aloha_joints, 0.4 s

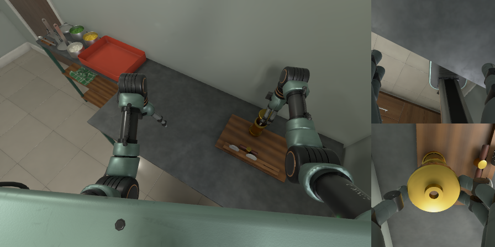R joints 35 10 59 8 -93 -165, 594 -327 179, 0 0 -100, -94 35 0, 61, tips 0 -39 145, 12 39 146, -12 39 146. L joints 13 -8 98 -8 -112 89, 479 195 218, 0 0 -100, 0 -100 0, 126, tips 0 75 145, 12 -74 147, -12 -74 147. Torso joints 877. Base. Camera 121 5 862, 50 4 -87, 8 -100 0
[0.232, -0.140, 1.719, -0.147, -1.949, 1.549, 1.00, 0.000, 0.075, 0.145, 0.012, -0.074, 0.147, -0.012, -0.074, 0.147, 0.606, 0.174, 1.025, 0.143, -1.631, -2.873, 0.48, 0.000, -0.039, 0.145, 0.012, 0.039, 0.146, -0.012, 0.039, 0.146, 0.877, 0.000, 0.000, 0.000]

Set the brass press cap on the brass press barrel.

[0.232, -0.140, 1.720, -0.147, -1.949, 1.549, 1.00, 0.000, 0.075, 0.145, 0.012, -0.074, 0.147, -0.012, -0.074, 0.147, 0.607, 0.168, 0.960, 0.137, -1.567, -2.878, 0.36, 0.000, -0.005, 0.135, 0.012, 0.011, 0.140, -0.012, 0.012, 0.140, 0.877, 0.000, 0.000, 0.000]
